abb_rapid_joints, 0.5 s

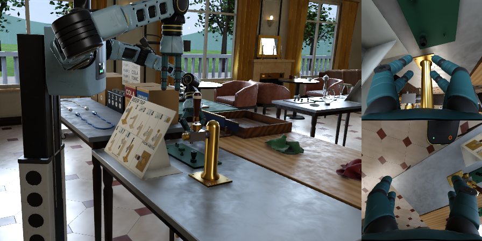R joints 122 76 -97 120 -71 106 137, 372 -300 420, 0 0 -100, 0 100 0, 112, tips 19 -66 131, 19 66 131, -19 66 131, -19 -66 131. L joints 79 60 -101 98 -77 53 40, 482 209 160, 7 -43 -90, 98 19 -2, 36, tips 19 26 131, 19 -26 131, -19 -26 131, -19 26 131. Torso joints 810. Base. Camera 364 -1348 544, 4 98 -22, 100 -3 4
T_ROB_R: MoveAbsJ [121.9,75.5,-97.0,120.4,-70.6,106.3,137.2], vmax, fine, tool0;
T_ROB_R: g_MoveTo 111.7;
T_ROB_R: Set_thumb [18.6,-65.9,131.2];
T_ROB_R: Set_index [18.6,65.7,131.2];
T_ROB_R: Set_middle [-18.6,65.7,131.2];
T_ROB_R: Set_ring [-18.6,-65.7,131.2];
T_ROB_L: MoveAbsJ [79.0,60.5,-100.6,97.5,-77.3,53.3,40.0], vmax, fine, tool0;
T_ROB_L: g_MoveTo 35.7;
T_ROB_L: Set_thumb [18.7,26.3,131.0];
T_ROB_L: Set_index [18.6,-25.6,131.1];
T_ROB_L: Set_middle [-18.6,-25.8,131.2];
T_ROB_L: Set_ring [-18.6,25.7,131.2];
Set_torso [810.3];
Set_base [0.0,0.0,0.0];

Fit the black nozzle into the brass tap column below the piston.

T_ROB_R: MoveAbsJ [121.8,75.5,-97.0,120.4,-70.7,106.3,137.2], vmax, fine, tool0;
T_ROB_L: MoveAbsJ [59.0,58.6,-93.1,82.5,-51.9,41.6,4.9], vmax, fine, tool0;
T_ROB_L: g_MoveTo 35.9;
T_ROB_L: Set_thumb [18.4,26.5,131.1];
T_ROB_L: Set_index [18.6,-25.8,131.2];
T_ROB_L: Set_middle [-18.6,-26.0,131.3];
T_ROB_L: Set_ring [-18.6,25.9,131.2];
